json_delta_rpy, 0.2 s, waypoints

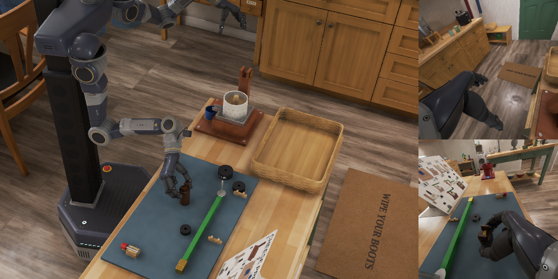R 457 -421 72, 61 -36 -71, -51 -86 0, 43, tips 15 18 124, 23 76 126, 6 76 125, -10 40 66, -22 39 60. L 524 348 292, 18 -27 -95, -82 -57 1, 96, tips 15 12 123, 21 -106 124, 4 -106 125, -13 -107 122, -28 -104 102. Base. Camera 695 -1633 1450, -9 73 -68, 99 15 3

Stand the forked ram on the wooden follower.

{"right": {"position": {"x": 0.0, "y": 0.1, "z": 0.0}, "grip": 0.37, "thumb": {"thumb_x": 0.0, "thumb_y": 3.0, "thumb_z": 0.0}, "index": {"index_x": 0.0, "index_y": -5.0, "index_z": 0.0}, "middle": {"middle_x": 0.0, "middle_y": -5.0, "middle_z": 0.0}, "ring": {"ring_x": 0.0, "ring_y": 0.0, "ring_z": -0.1}, "little": {"little_x": 0.2, "little_y": 0.0, "little_z": 0.1}}, "left": {"position": {"x": -0.1, "y": 0.1, "z": 0.0}}}
